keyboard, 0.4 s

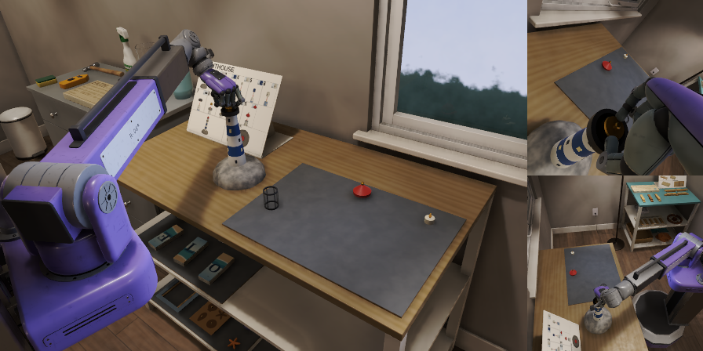R -151 518 1191, 0 100 0, 88 0 -48, 6, tips 17 27 105, 18 66 105, 7 32 70, -8 29 64, -17 31 57. Camera 1565, -5 54 84, 100 9 0

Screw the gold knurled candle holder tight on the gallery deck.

> d1 q6 z2 thumb -1 -11 4 index -1 10 3 middle 0 -1 2 ring 0 0 2
